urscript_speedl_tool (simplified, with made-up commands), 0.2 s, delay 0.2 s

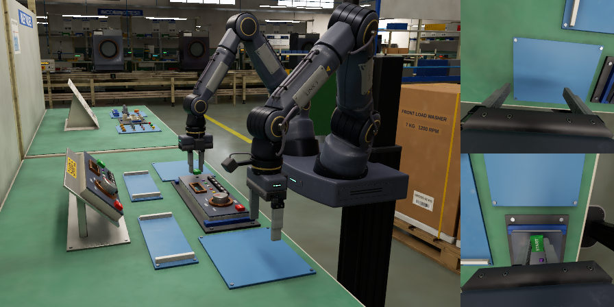R -116 420 1441, 0 100 1, 91 0 41, 25. L 78 382 881, 0 100 0, -33 0 94, 110. Base. Camera 1302, 0 24 97, 100 -1 0

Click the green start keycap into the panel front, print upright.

right: speedl(in_tool([-0.004, 0.002, 0.001, 0.00, 0.01, 0.03]), a=5)
right: rq_move(221)
left: speedl(in_tool([0.000, 0.000, 0.000, 0.00, 0.00, 0.00]), a=5)
left: rq_move(0)
set_base([0.000, 0.000, 0.00])
